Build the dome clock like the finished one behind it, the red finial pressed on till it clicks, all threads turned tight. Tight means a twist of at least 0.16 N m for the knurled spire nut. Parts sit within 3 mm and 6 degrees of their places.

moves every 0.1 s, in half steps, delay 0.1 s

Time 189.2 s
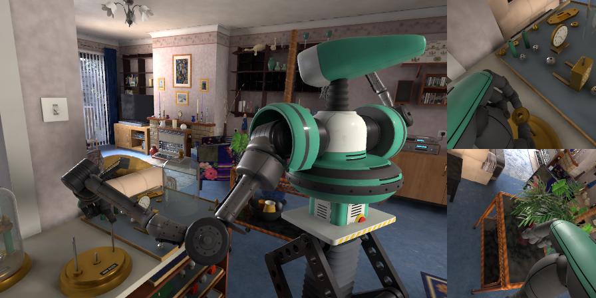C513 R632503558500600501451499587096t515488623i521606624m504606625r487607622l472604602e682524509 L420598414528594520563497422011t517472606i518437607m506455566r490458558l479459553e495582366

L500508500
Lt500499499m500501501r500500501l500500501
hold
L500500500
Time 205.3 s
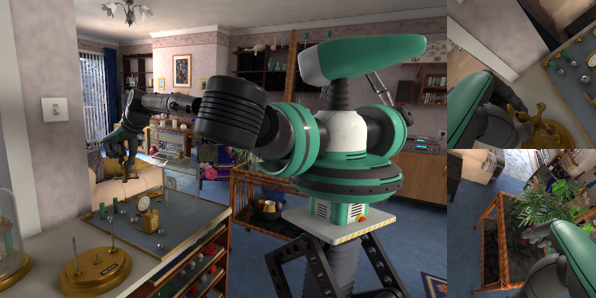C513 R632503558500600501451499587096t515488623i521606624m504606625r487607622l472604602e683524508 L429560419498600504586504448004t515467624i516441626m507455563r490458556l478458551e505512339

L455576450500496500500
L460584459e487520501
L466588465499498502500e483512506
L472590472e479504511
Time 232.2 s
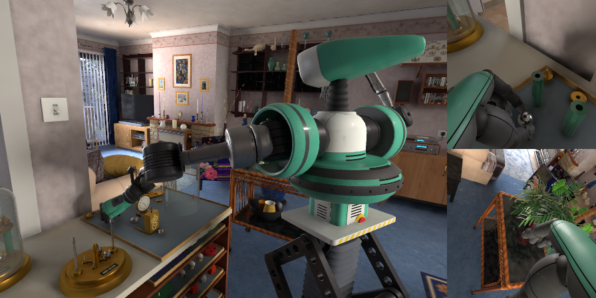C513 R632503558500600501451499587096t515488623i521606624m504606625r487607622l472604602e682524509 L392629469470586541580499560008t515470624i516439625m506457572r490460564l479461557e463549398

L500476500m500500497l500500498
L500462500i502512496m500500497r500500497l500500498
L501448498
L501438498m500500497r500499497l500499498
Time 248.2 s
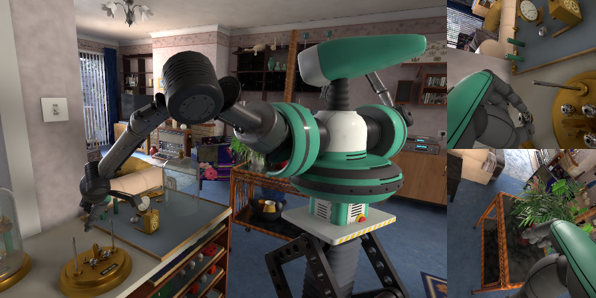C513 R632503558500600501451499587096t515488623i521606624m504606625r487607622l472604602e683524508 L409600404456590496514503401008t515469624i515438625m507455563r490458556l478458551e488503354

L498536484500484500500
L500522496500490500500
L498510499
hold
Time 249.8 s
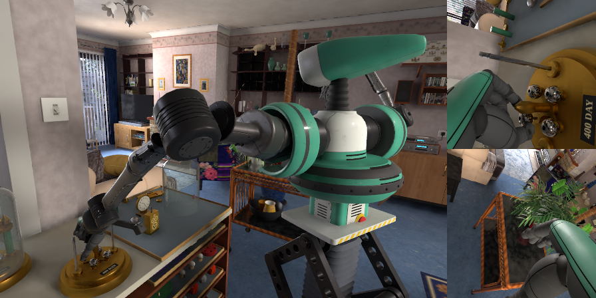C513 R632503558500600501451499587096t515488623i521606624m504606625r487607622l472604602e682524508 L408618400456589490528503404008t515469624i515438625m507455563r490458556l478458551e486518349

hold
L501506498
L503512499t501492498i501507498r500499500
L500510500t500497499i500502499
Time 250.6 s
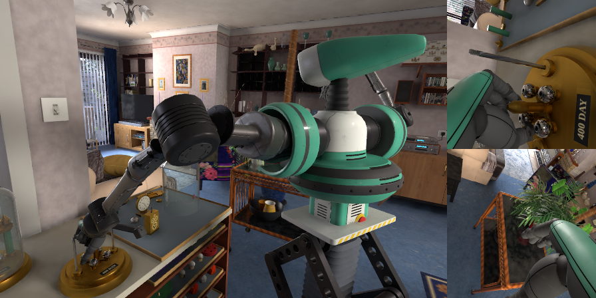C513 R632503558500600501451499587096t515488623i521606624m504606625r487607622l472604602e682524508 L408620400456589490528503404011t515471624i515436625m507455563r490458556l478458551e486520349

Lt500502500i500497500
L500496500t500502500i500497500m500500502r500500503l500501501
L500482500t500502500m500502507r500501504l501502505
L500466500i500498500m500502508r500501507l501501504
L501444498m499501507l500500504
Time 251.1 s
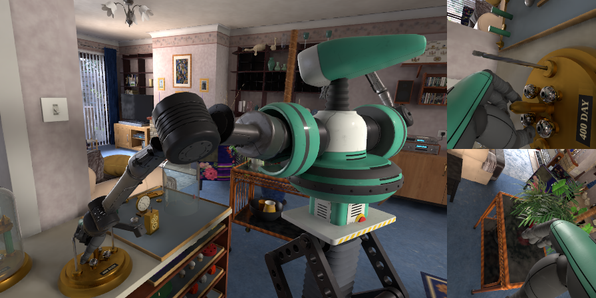C513 R632503558500600501451499587096t515488623i521606624m504606625r487607622l472604602e682524508 L408618400456589490528503404015t515474624i515433625m507456566r490459558l478459552e486518349

L500426500m499499505r500500504l500501504
L500412500m500500502
L500406500m500500502r500500502l501501503
L500406500m500500501
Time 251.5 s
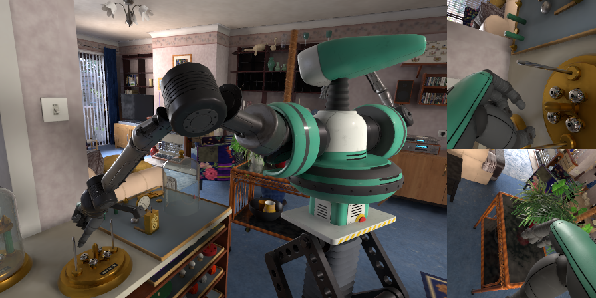C513 R632503558500600501451499587096t515488623i521606624m504606625r487607622l472604602e682524508 L408603399455589490528503404016t515474624i515431625m506457573r490459564l478461558e490505351

L500410500
L500422500r500500501
L499440502e522464515
L500468500e512482507
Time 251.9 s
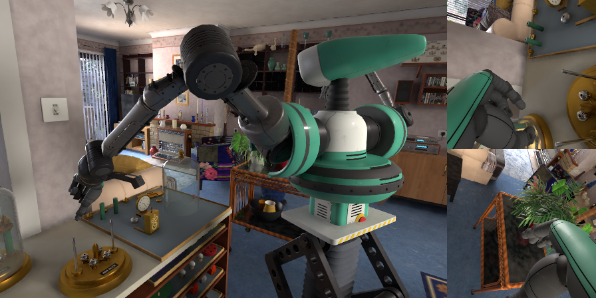C513 R632503558500600501451499587096t515488623i521606624m504606625r487607622l472604602e682524508 L408584399455589490528503404016t515474624i515431625m506457574r490459566l479461559e496490356

Le506494502
hold
hold
hold
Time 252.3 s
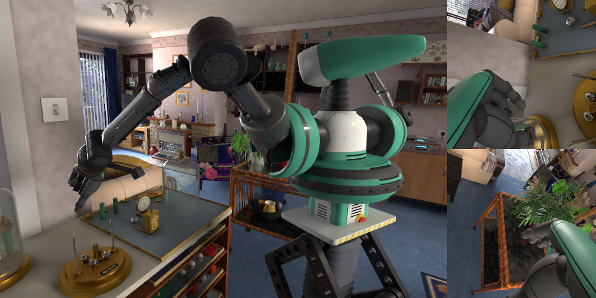C513 R632503558500600501451499587096t515488623i521606624m504606625r487607622l472604602e682524509 L408580400456589490528503404016t515474624i515431625m506457574r490459566l479461560e497488357

L500498500
L497498501
L487496506500500504500
L470490516505498510500
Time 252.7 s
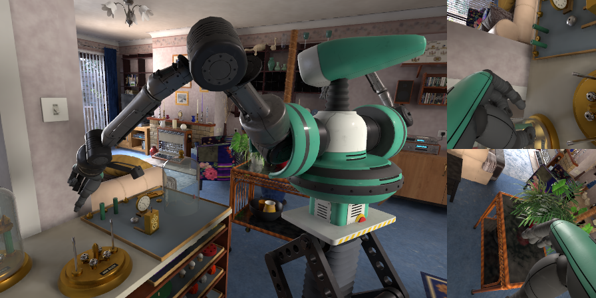C513 R632503558500600501451499587096t515488623i521606624m504606625r487607622l472604602e682524509 L407580400455589490528503404016t515474624i515431625m506457574r490459566l479461560e497488358

L450482528508496518500
L430474535510494523500e474534494
L416468540511490526500e464540499
L407462541512484528500e460552497
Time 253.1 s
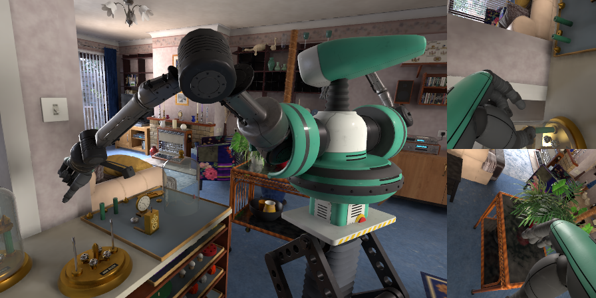C513 R632503558500600501451499587096t515488623i521606624m504606625r487607622l472604602e682524509 L395575406444582493530513406016t515474624i515431625m506457574r490459566l479461560e493493356

L402460541512480528500
L406466538511476521500e454574503
L412472539510472513500e450578513
L424486541508472501500e448584523
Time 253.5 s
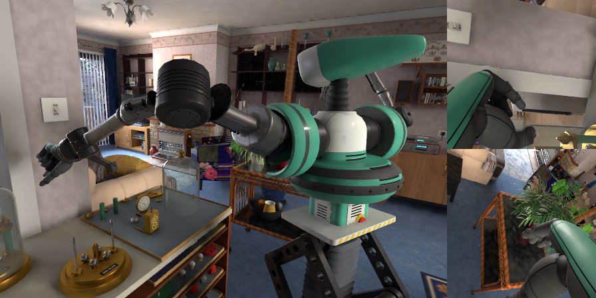C513 R632503558500600501451499587096t515488623i521606624m504606625r487607622l472604602e682524509 L373567414432572490542527413016t515474624i515431625m506457574r490459566l479461560e484505357

L442502548509478488500e449590532
L465518562509488476500e454586542
L488530579509498465500
L502536589510502463500
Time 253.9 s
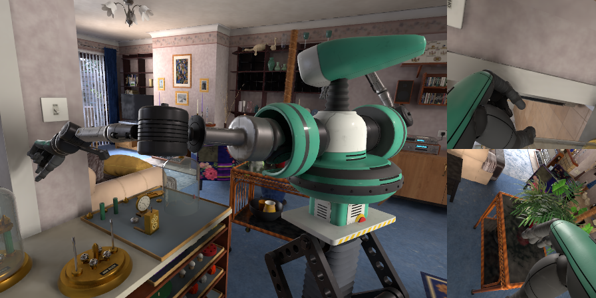C513 R632503558500600501451499587096t515488623i521606624m504606625r487607622l472604602e682524509 L363569426443581486556526422016t515474624i515431625m506457574r490459566l479461560e473523364

L509540587509502465500
L516538586507502466500
L528538588505506465500
L539534588504510467500
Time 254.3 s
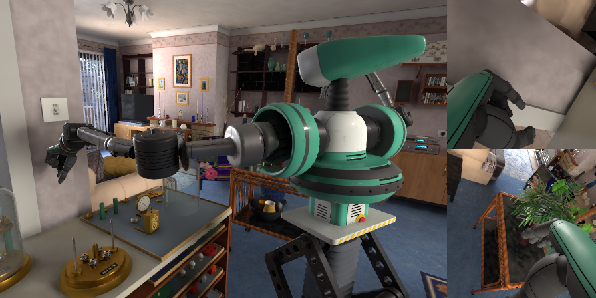C513 R632503558500600501451499587096t515488623i521606624m504606625r487607622l472604602e682524509 L366578445467594493560515421016t515474624i515431625m506457574r490459566l479461560e465538380

L545528584503512469500
L547522578505514472500
L546518569504514474500
L543512555504512478500
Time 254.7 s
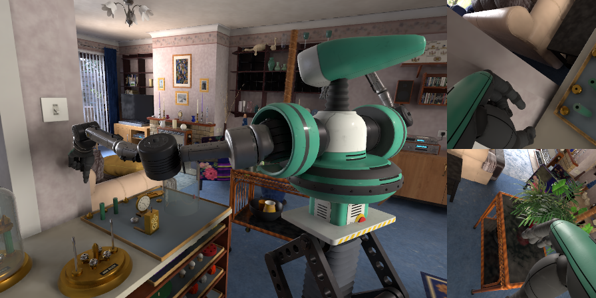C513 R632503558500600501451499587096t515488623i521606624m504606625r487607622l472604602e682524509 L377584464489599498554504416016t515474624i515431625m506457574r490459566l479461560e463544396

L533508541502508484500
L521504523502506490500
L510500513
hold
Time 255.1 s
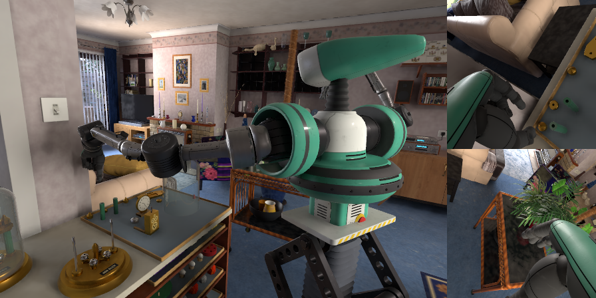C513 R632503558500600501451499587096t515488623i521606624m504606625r487607622l472604602e682524509 L383586471500600500549500413016t515474624i515431625m506457574r490459566l479461560e463545404

hold
L499502497500498500500t500501500i500499500
L499516497501492496500t500499500i500501500
L498530499506486491500t501495499i501506499m500500498r500500498l500500499
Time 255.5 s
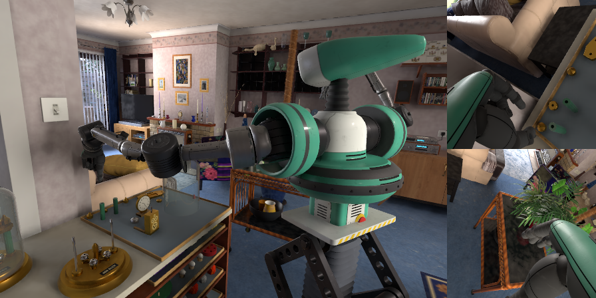C513 R632503558500600501451499587096t515488623i521606624m504606625r487607622l472604602e682524509 L383586472500600500550500414016t515475624i515430625m506457574r490459566l479461560e463545404

L498542499509478488500t501500500i500501500m500499500r500501500l501500500
L496550499510474487500t500496499i500504499m500500499r500500499l500500499
L496552499512474485500t500503501i499498501m500500501r500500501l500500501
L496554499513474488500m500500501
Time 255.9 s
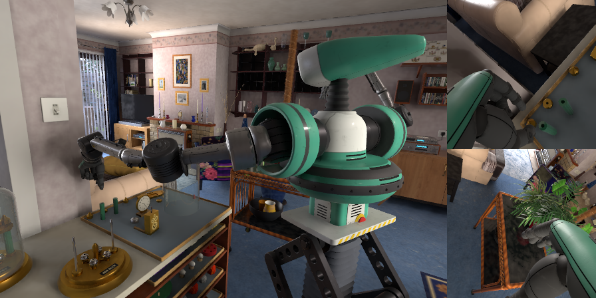C513 R632503558500600501451499587096t515488623i521606624m504606625r487607622l472604602e682524509 L383596472509599508564500423011t515472623i516434625m506457573r490460565l479461559e463549404

L497550497511474489500
L499542497510478491500
L501532498509484493500
L501522498506488496500
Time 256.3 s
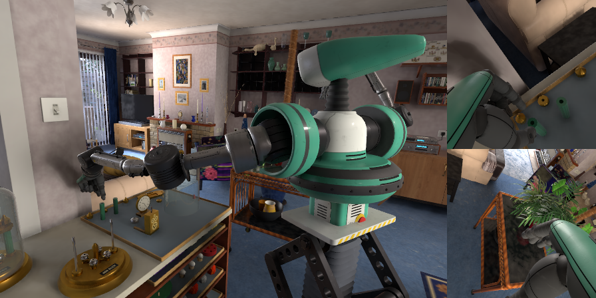C513 R632503558500600501451499587096t515488623i521606624m504606625r487607622l472604602e682524509 L383606472515597518576501435016t515475624i515432626m506457574r490460566l479461560e464553403

L498510499503494499500
hold
hold
L500500500500500500500
L500502500
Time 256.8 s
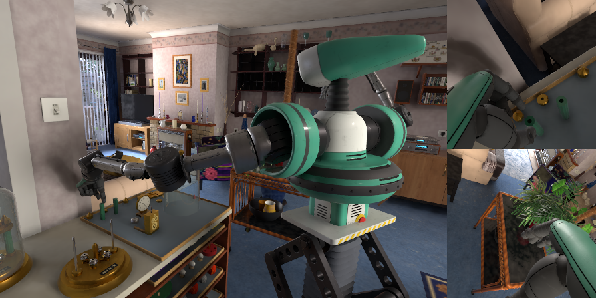C513 R632503558500600501451499587096t515488623i521606624m504606625r487607622l472604602e682524509 L382608472515597521579501438016t515475624i515432626m506457574r490460566l479461560e465554402

L502512501
L502524501
L502530501
L501528498t500497500i500504500
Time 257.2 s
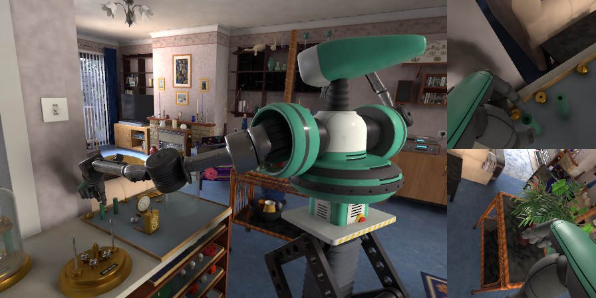C513 R632503558500600501451499587096t515488623i521606624m504606625r487607622l472604602e682524509 L383612472515596521579501438016t515475624i515432626m506457574r490460566l479461560e465555403

L501520498t500495500i500506500
L500514500i500507500
Lt500496500i501507500
Lt500496500i501507500
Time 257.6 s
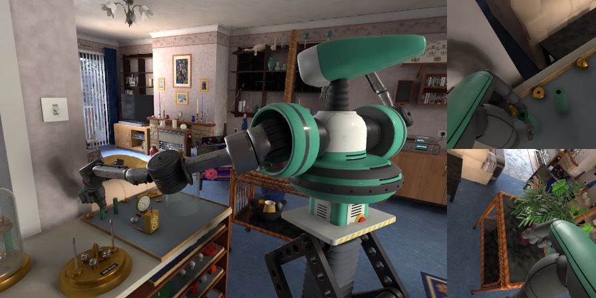C513 R632503558500600501451499587096t515488623i521606624m504606625r487607622l472604602e682524509 L383616472515597521579501438008t515470624i515438626m506457574r490460566l479461560e466557405

Lt500496500i501507500
Lt500498499i501505498
Lt500492497i501510496m500500498r500500498l500500498
Lt501486495i502514494m500500497r500500497l501500497
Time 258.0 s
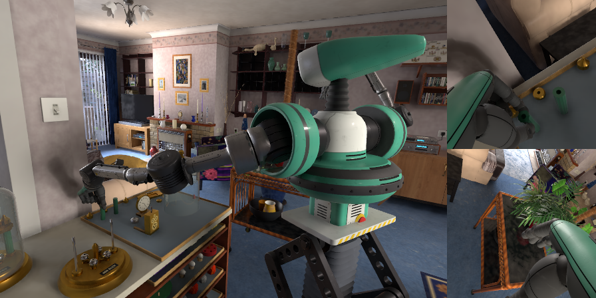C513 R632503558500600501451499587096t515488623i521606624m504606625r487607622l472604602e682524509 L383616472515597521579501438006t515470625i516442626m506456574r490460566l479461560e466557405

Lt501485495m500500497r500500497
L502492501t501485496i502513495m500500497r500500497l501499497
L502484501m500500497r500500497
L501474498m500500497r500500497l500500498
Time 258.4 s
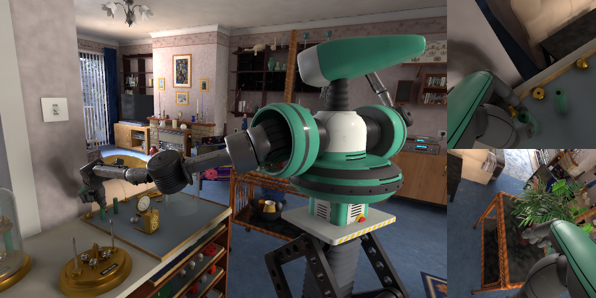C513 R632503558500600501451499587096t515488623i521606624m504606625r487607622l472604602e682524509 L383615472515597521579501438004t515468624i516443625m506456570r490460562l479460556e466557405

L500464500m500500497r500500497l500500498
L500462500
L500466500m500500497r500499497l500499498
L500480500
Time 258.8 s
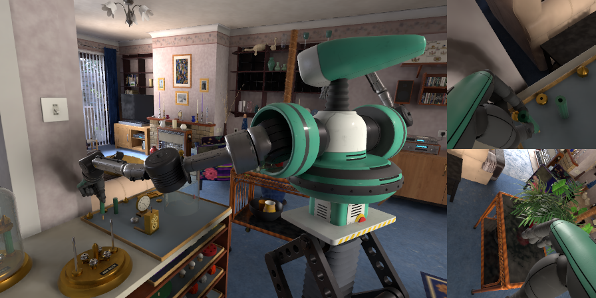C513 R632503558500600501451499587096t515488623i521606624m504606625r487607622l472604602e682524509 L383608472515597521579501438004t515468624i516443625m506456567r490460559l479460554e465555402

Lm500500497l500499498
Lr500499499
hold
L501498496m500499499r500499499l500499499
L504486478501498498500
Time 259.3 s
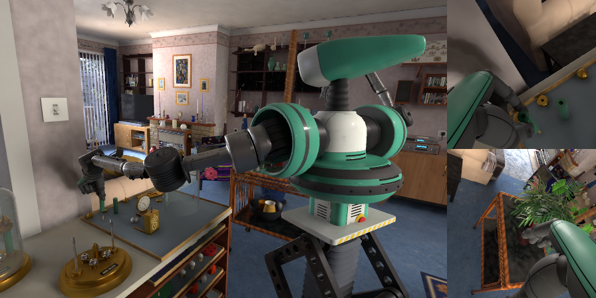C513 R632503558500600501451499587096t515488623i521606624m504606625r487607622l472604602e682524509 L383607472515597521579501438004t515468624i516443625m507456564r490458557l478459551e465554402

L510474457501496498500
L518468432502494501500
L523466413502492501500
L528464401501492498500
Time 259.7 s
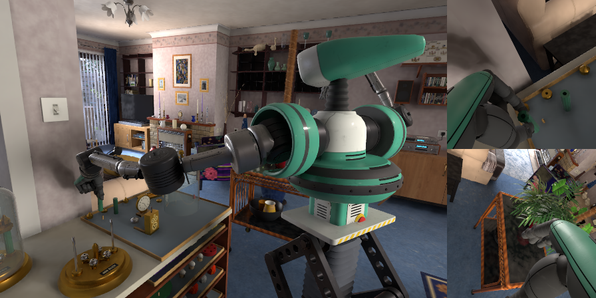C513 R632503558500600500451499587096t515488623i521606624m504606625r487607622l472604602e682524509 L385603463515596522581501441004t515468624i516443625m507455563r490458556l478458551e465551388

L530464400501494498500
L531464405501496498500e524354443
L530464402501494498500e535378456
L526464396501490496500
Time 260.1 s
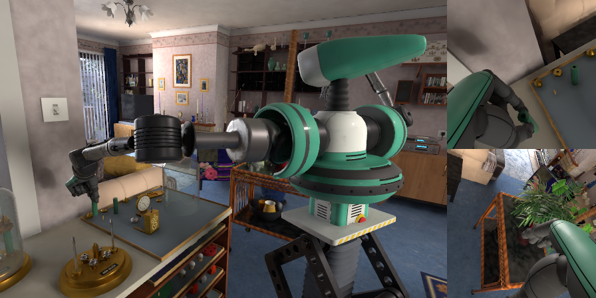C513 R632503558500600501451499587096t515488623i521606624m504606625r487607622l472604602e682524509 L392596442514596523583501445004t515468624i516443625m507455563r490458556l478458551e469525370

L525466392501488496500
L525466392501488498500
L527466392501488498500e557472441
L526466394501486498500t502486495r499499499e560486440
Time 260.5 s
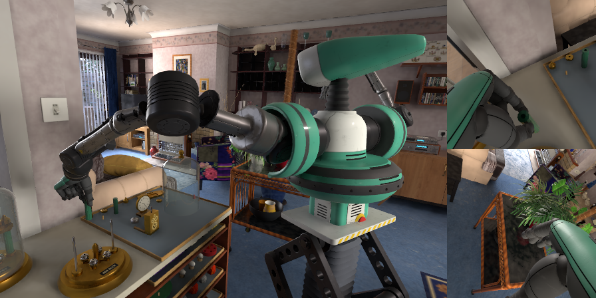C513 R632503558500600501451499587096t515488623i521606624m504606625r487607622l472604602e682524508 L398588420514596525588500452004t515468624i516443625m507455563r490458556l478458551e480509360

L525466398501486498500e562488447
L523468404501488498500e557496453
L520474416501492498500e549500461
L516486437499494497500e534500474
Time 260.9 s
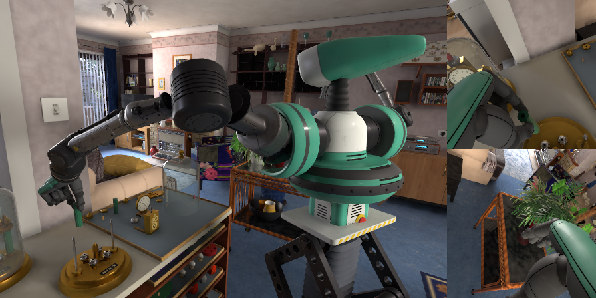C513 R632503558500600501451499587096t515488623i521606624m504606625r487607622l472604602e682524509 L404581398512596527592500461004t515468624i516442625m507455563r490457556l478458551e494506348

L510496459499496497500
L505500481
hold
hold
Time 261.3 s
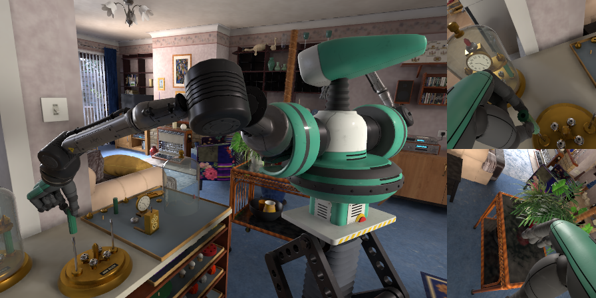C513 R632503558500600501451499587096t515488623i521606624m504606625r487607622l472604602e682524508 L406580388512595528593499464004t516468624i516442625m507455563r490457556l478458551e499506344

hold
L500506500499500504500
L500514500500500506500
L501514498
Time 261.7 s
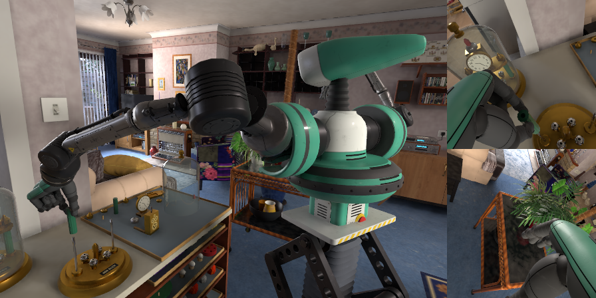C513 R632503558500600501451499587096t515488623i521606624m504606625r487607622l472604602e682524508 L406580389511596527593499464004t516468624i516442625m507455563r490457556l478458551e499506344

L500512500499498502500
L500512500
L500510500
L500506500
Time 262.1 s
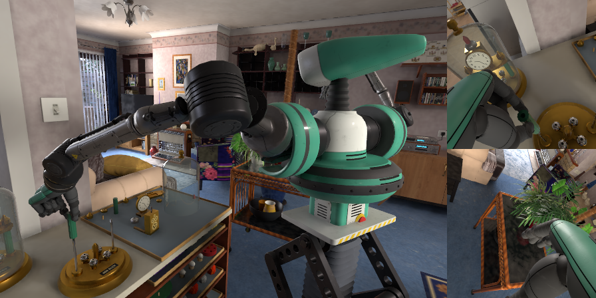C513 R632503558500600501451499587096t515488623i521606624m504606625r487607622l472604602e682524508 L406583389509596527594501465004t516468624i516442625m507455563r490457556l478458551e499507343

hold
hold
hold
L500514500
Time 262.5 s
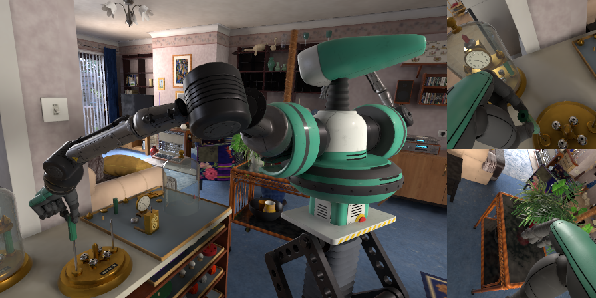C513 R632503558500600501451499587096t515488623i521606624m504606625r487607622l472604602e682524508 L406584388509596527594501465004t516468624i516442625m507455563r490457556l478458551e499508343

L500530500
L500544500
L500554500
L500560500
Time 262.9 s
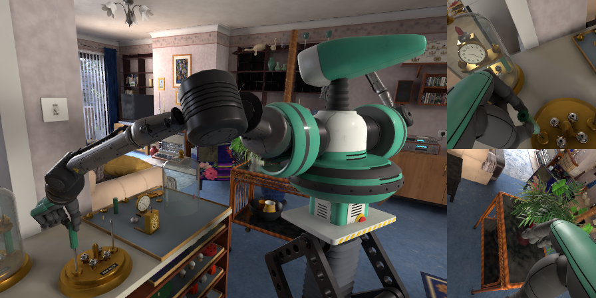C513 R632503558500600501451499587096t515488623i521606624m504606625r487607622l472604602e682524508 L406592389509596527594501465004t516468624i516442625m507455563r490457555l478458551e497510343

L500560500
L500552500
L500542500499500502500
L500530500
